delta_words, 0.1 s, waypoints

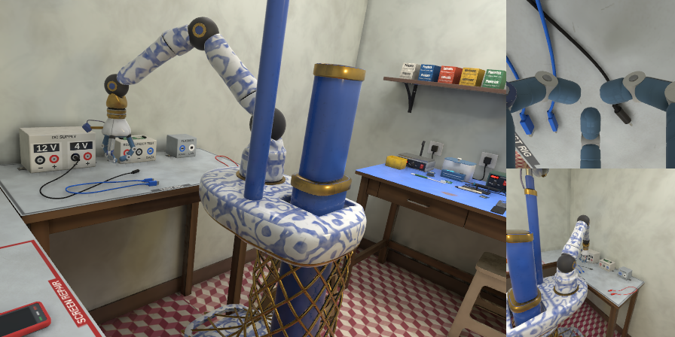R -425 355 1156, 1 100 -1, -3 1 100, 19, tips 0 -18 132, 15 9 132, -15 9 133. Base. Camera 417, 3 27 96, 99 -12 0

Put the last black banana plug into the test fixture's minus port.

R right 6 down 30 away 16 cw 6 open 1t500500500i499500500m499500500 B501500500
